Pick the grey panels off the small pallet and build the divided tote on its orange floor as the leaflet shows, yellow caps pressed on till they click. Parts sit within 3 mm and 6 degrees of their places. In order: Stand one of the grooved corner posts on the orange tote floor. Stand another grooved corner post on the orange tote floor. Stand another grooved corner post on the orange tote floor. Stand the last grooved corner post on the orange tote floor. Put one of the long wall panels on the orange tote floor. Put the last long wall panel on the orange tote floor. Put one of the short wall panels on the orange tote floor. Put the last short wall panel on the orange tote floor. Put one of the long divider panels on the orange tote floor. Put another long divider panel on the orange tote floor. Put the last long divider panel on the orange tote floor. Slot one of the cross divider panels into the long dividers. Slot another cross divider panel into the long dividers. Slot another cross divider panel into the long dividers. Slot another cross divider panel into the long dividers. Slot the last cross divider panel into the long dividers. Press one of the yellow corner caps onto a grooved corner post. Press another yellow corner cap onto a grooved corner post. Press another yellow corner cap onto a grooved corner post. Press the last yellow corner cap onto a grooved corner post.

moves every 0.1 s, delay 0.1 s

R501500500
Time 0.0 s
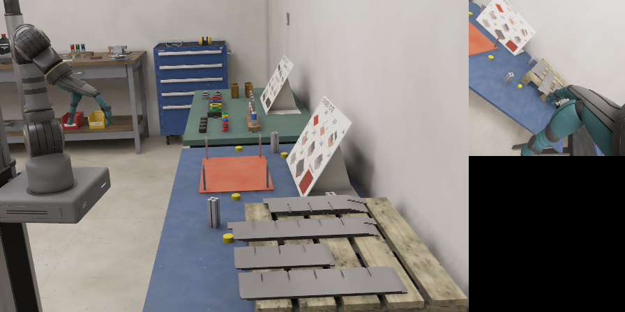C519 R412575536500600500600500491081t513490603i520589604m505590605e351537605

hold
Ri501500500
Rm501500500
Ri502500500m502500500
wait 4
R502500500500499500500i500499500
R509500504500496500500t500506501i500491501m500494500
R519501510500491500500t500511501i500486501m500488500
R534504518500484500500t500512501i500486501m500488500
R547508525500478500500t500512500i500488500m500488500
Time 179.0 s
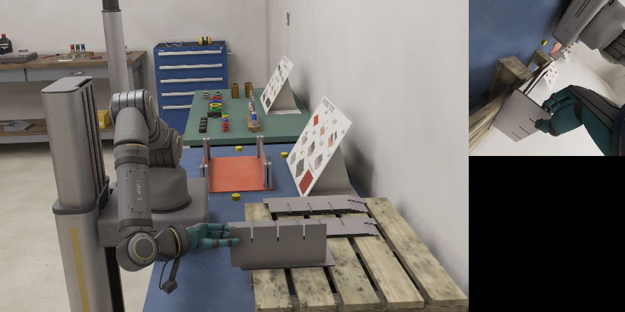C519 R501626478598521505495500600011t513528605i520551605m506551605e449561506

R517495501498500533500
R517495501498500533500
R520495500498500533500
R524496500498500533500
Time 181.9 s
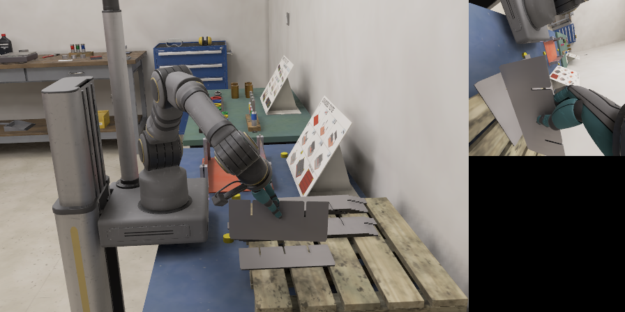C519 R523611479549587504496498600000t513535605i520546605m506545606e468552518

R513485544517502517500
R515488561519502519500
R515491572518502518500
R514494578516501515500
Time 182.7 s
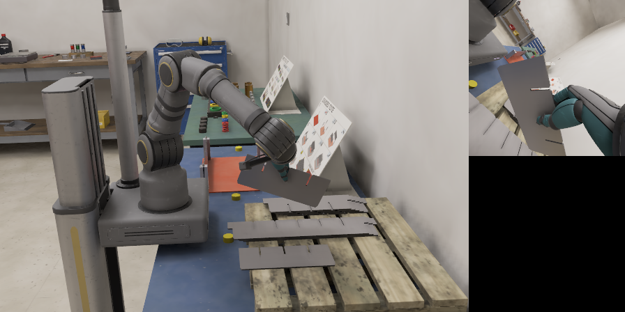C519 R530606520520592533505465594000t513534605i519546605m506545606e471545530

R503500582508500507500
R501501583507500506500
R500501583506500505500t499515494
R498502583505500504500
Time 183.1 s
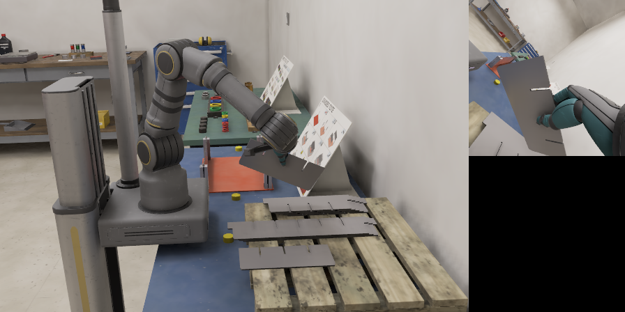C519 R531606547513590541509458590000t513534605i519546605m506545606e469540541

R497502583504500503500
R495502582503500502500
R494503582503500501500
R493503582
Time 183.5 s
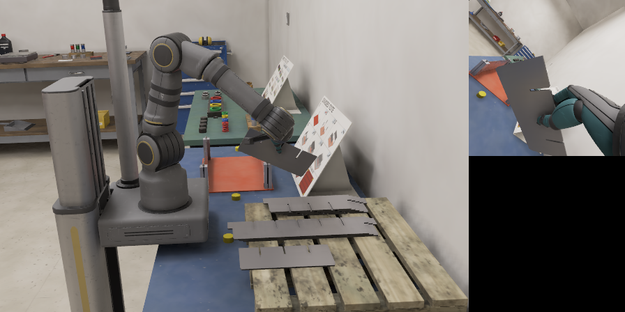C519 R530607577509589545510454588000t512534605i519545605m506545606e463537552

R492503582
R490503582
R489503582500500499500
R487504582500500498500
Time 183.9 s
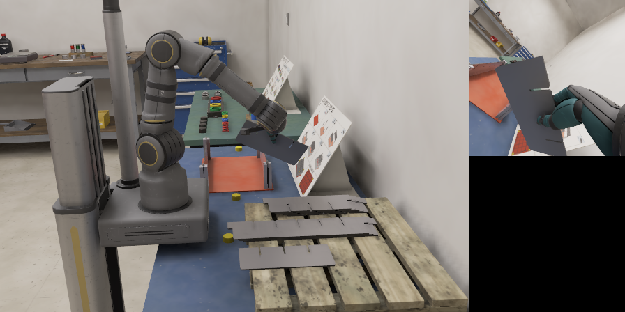C519 R527608604509588546510453588000t512534605i519545605m506545606e458536559

R486504582499499497500
R485504581499499496500
R484504581498499496500
R483504581498499495500
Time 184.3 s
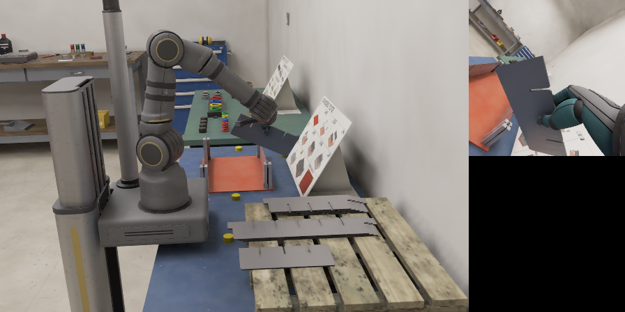C519 R522610630511589545508454589000t512534605i519545605m506545606e459536561

R482504581497499494500e526504503
R480504581496499493500
R479503580496500493500
R478503581496499492500
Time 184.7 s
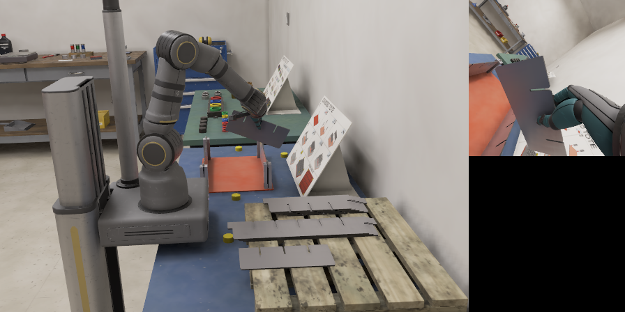C519 R517612653515590541504457590000t512534605i519545605m506545606e466537562

R477503580495499491500
R475505580493498491500
R473507579492498490500
R472508578491498489500
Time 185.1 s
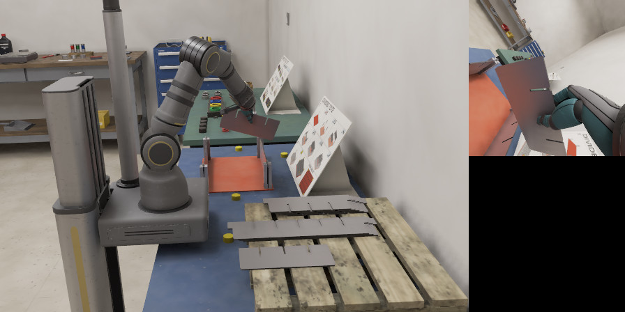C519 R510613679523590536499463593000t512534605i519545605m506545606e479543570

R471507578490498486500
R470507579489498484500
R470509578488497482500
R470512573486497480500
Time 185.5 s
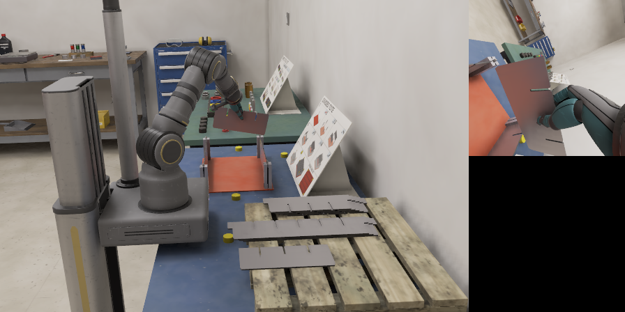C519 R501617705535590526493475596000t512534605i519545605m506545606e479551591

R472515564484496478500
R478515546485497480500
R485513529488498484500
R492508513493499490500
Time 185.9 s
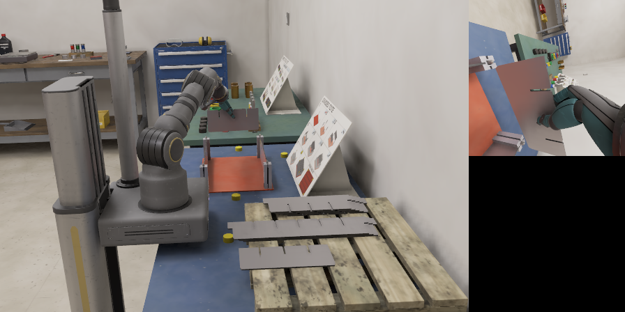C519 R493621725553584513486494599000t512535605i519545605m506545606e473571613

hold
hold
hold
hold
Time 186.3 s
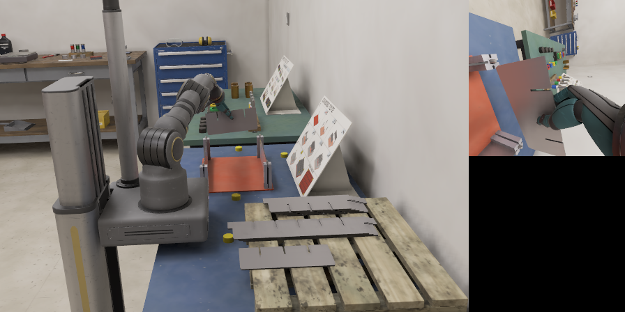C519 R492623727558581510485499599000t512535605i519545605m506545606e468579618

R501499499
hold
R501501499501501499500
R500505499503502499500
R499508499503503499500
R499509499503503499500
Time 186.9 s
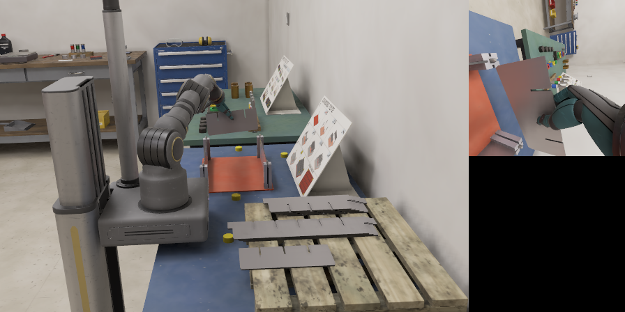C519 R492623727559580510486498599000t512535605i519545605m506545606e467579618

R500508499
R500506499
R501505499
R501505500500501500500
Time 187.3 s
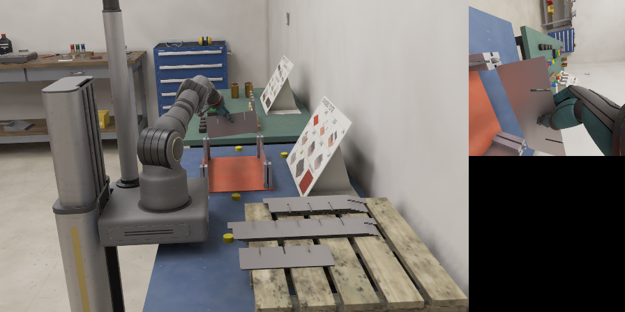C519 R492626727560580510488496599000t512535605i519545605m506545606e467578618

R501504500
R501505499500500500500
R501503498
R501502497
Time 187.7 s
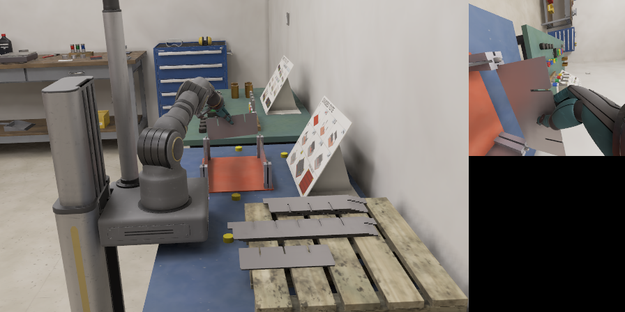C519 R492628727560580510489496599000t512535605i519545605m506545606e466580619

R501500498
hold
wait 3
R500498498
hold
